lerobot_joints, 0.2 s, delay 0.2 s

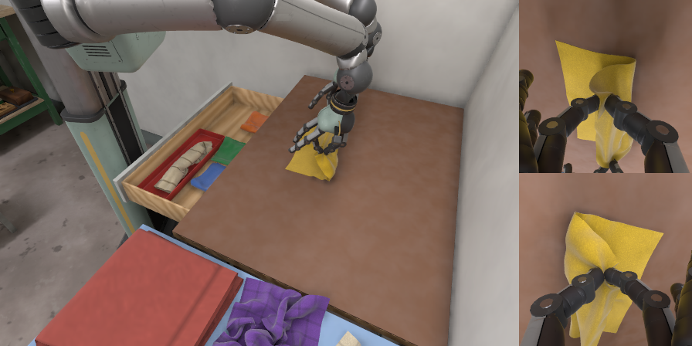R joints 100 13 -127 69 -60 31 -32, 598 -113 876, -16 9 -98, -99 -4 16, 0, tips 0 -10 146, 23 89 140, 0 6 148, -23 78 145. L joints 95 -1 -132 42 -63 49 -60, 641 69 883, -21 -17 -96, 93 -33 -15, 0, tips 0 8 146, 23 -78 145, 0 -8 148, -23 -77 145. Torso joints 743. Base. Camera 509 -786 1429, -10 71 -70, 99 12 -2
{"right_j1.pos": 100.2, "right_j2.pos": 12.7, "right_j3.pos": -127.0, "right_j4.pos": 69.5, "right_j5.pos": -60.0, "right_j6.pos": 31.4, "right_j7.pos": -32.5, "right_grip.pos": 0, "right_thumb_x.pos": 0.0, "right_thumb_y.pos": -10.1, "right_thumb_z.pos": 146.1, "right_index_x.pos": 23.0, "right_index_y.pos": 88.7, "right_index_z.pos": 140.3, "right_middle_x.pos": 0.0, "right_middle_y.pos": 5.7, "right_middle_z.pos": 147.6, "right_ring_x.pos": -23.0, "right_ring_y.pos": 77.5, "right_ring_z.pos": 144.7, "left_j1.pos": 94.7, "left_j2.pos": -1.0, "left_j3.pos": -132.2, "left_j4.pos": 41.7, "left_j5.pos": -63.0, "left_j6.pos": 49.4, "left_j7.pos": -59.5, "left_grip.pos": 0, "left_thumb_x.pos": 0.0, "left_thumb_y.pos": 7.8, "left_thumb_z.pos": 145.8, "left_index_x.pos": 23.0, "left_index_y.pos": -77.9, "left_index_z.pos": 145.0, "left_middle_x.pos": 0.0, "left_middle_y.pos": -8.4, "left_middle_z.pos": 148.2, "left_ring_x.pos": -23.0, "left_ring_y.pos": -77.3, "left_ring_z.pos": 145.3, "t1.pos": 743.3, "forward.pos": 0.0, "left.pos": 0.0, "turn_left.pos": 0.0}

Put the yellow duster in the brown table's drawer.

{"right_j1.pos": 97.7, "right_j2.pos": 10.3, "right_j3.pos": -127.8, "right_j4.pos": 68.1, "right_j5.pos": -61.2, "right_j6.pos": 34.3, "right_j7.pos": -33.7, "right_grip.pos": 0, "right_thumb_x.pos": 0.0, "right_thumb_y.pos": 0.1, "right_thumb_z.pos": 141.9, "right_index_x.pos": 23.0, "right_index_y.pos": 88.6, "right_index_z.pos": 140.4, "right_middle_x.pos": 0.0, "right_middle_y.pos": -7.6, "right_middle_z.pos": 141.4, "right_ring_x.pos": -23.0, "right_ring_y.pos": 77.8, "right_ring_z.pos": 144.5, "left_j1.pos": 93.1, "left_j2.pos": 0.7, "left_j3.pos": -131.9, "left_j4.pos": 45.6, "left_j5.pos": -64.6, "left_j6.pos": 48.5, "left_j7.pos": -59.1, "left_grip.pos": 0, "left_thumb_x.pos": 0.0, "left_thumb_y.pos": -10.0, "left_thumb_z.pos": 136.9, "left_index_x.pos": 23.0, "left_index_y.pos": -77.0, "left_index_z.pos": 145.0, "left_middle_x.pos": 0.0, "left_middle_y.pos": 18.7, "left_middle_z.pos": 133.2, "left_ring_x.pos": -23.0, "left_ring_y.pos": -77.9, "left_ring_z.pos": 145.0, "t1.pos": 743.3, "forward.pos": 0.1, "left.pos": 0.1, "turn_left.pos": 0.0}
